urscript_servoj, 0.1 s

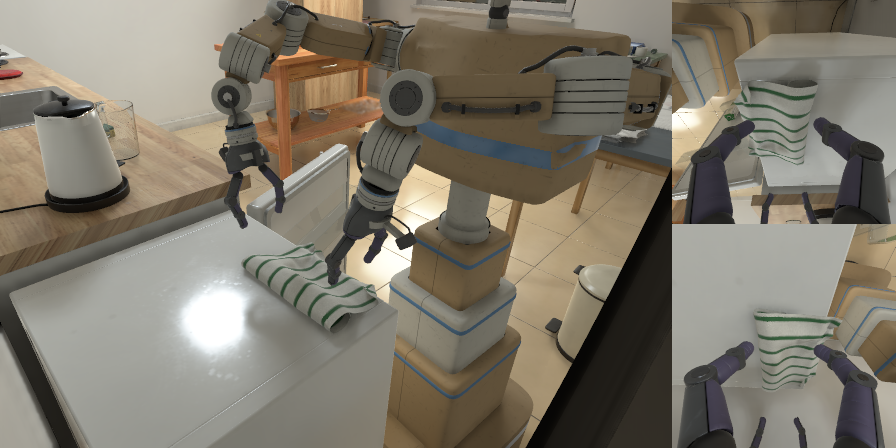R joints 106 15 -115 64 -65 33 -42, 494 -161 964, -3 26 -97, -99 -11 0, 71, tips 0 -44 146, 0 43 147. L joints 103 13 -103 76 -68 18 -18, 467 93 965, 3 -26 -97, 99 11 0, 69, tips 0 43 146, 0 -43 147. Torso joints 511. Base. Camera 882 548 1409, -55 -66 -51, -78 63 2
servoj([1.8522, 0.2648, -2.0092, 1.1182, -1.1380, 0.5744, -0.7385]) # right
rq_move(112) # right
set_thumb([0.000, -0.044, 0.146]) # right
set_index([0.000, 0.043, 0.147]) # right
servoj([1.7964, 0.2288, -1.7961, 1.3196, -1.1884, 0.3193, -0.3109]) # left
rq_move(115) # left
set_thumb([0.000, 0.043, 0.146]) # left
set_index([0.000, -0.043, 0.147]) # left
set_torso([0.511])
set_base([0.000, 0.000, 0.0000])

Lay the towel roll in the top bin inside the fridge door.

servoj([1.8524, 0.2657, -2.0084, 1.1201, -1.1381, 0.5731, -0.7377]) # right
rq_move(113) # right
set_index([0.000, 0.044, 0.147]) # right
servoj([1.7964, 0.2293, -1.7956, 1.3214, -1.1885, 0.3183, -0.3098]) # left
rq_move(113) # left
set_base([0.014, 0.004, -0.0046])
